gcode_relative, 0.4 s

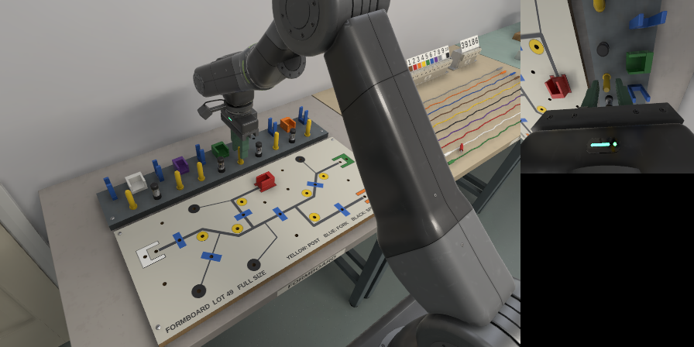R 679 -25 45, 0 1 -100, 100 -1 0, 30. Base. Camera 100 306 591, 60 -41 -69, -55 -83 2

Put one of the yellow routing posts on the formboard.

G91 G1 X-0.7 Y-0.2 Z-7.1
